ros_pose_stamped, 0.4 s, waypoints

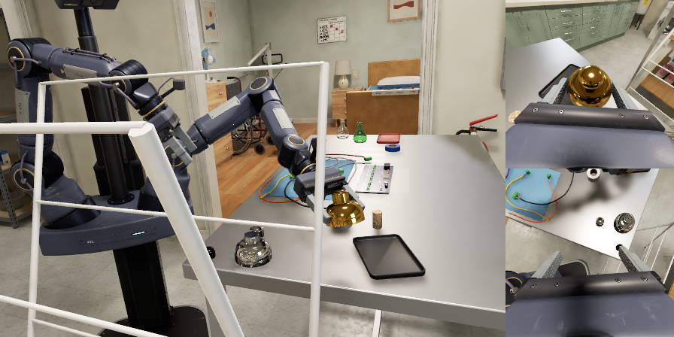R 338 238 225, 9 50 -86, 99 -17 0, 110. L 559 540 98, 89 19 -41, 21 -98 1, 84. Camera 1280 199 466, -93 19 -30, 23 97 -9
right_pose: {position: {x: 0.3375, y: 0.2376, z: 0.2253}, orientation: {x: -0.738, y: -0.622, z: -0.201, w: 0.166}}
right_gripper: {position: 0.1099}
left_pose: {position: {x: 0.5595, y: 0.5403, z: 0.0982}, orientation: {x: -0.836, y: -0.089, z: -0.538, w: 0.054}}
left_gripper: {position: 0.0838}

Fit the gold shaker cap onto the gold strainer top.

left_pose: {position: {x: 0.5976, y: 0.5839, z: 0.0880}, orientation: {x: -0.847, y: -0.213, z: -0.473, w: 0.118}}
left_gripper: {position: 0.0734}
